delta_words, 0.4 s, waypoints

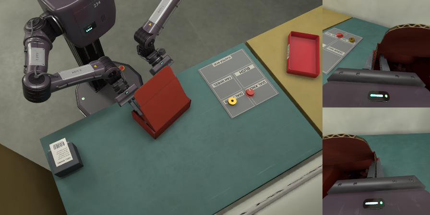R -108 1138 499, 61 43 -67, -75 4 -66, 2. L 48 1140 653, 65 42 -63, -68 -4 -74, 19. Base. Camera 2078, -1 91 42, 100 2 0

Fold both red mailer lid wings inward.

R right 0 tipaway 0 close 2 L left 2 up 1 away 2 cw 1 open 5 B500500500
